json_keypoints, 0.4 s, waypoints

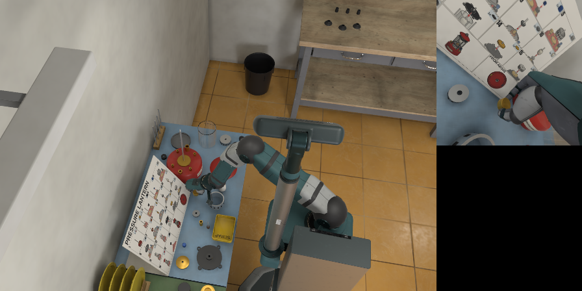R 254 540 57, 17 -2 -98, 13 99 0, 12, tips 15 28 124, 15 66 125, 6 44 68. Base. Camera -653 230 1763, 57 13 -81, 21 -98 0
{"arm": {"points": [233.2, 542.5, 175.4, 252.1, 524.3, 57.2, 256.2, 556.1, 57.3], "thumb": [15.0, 27.6, 124.1], "index": [14.9, 65.5, 125.4], "middle": [6.4, 43.9, 68.0]}, "base": [0.0, 0.0, 0.000]}

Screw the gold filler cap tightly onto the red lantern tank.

{"arm": {"points": [286.0, 584.8, 235.5, 305.2, 572.4, 117.2, 307.5, 592.3, 117.2], "thumb": [16.1, 44.1, 119.3], "index": [17.1, 49.6, 120.6], "middle": [6.4, 44.0, 63.6]}, "base": [0.0, 0.0, 0.001]}
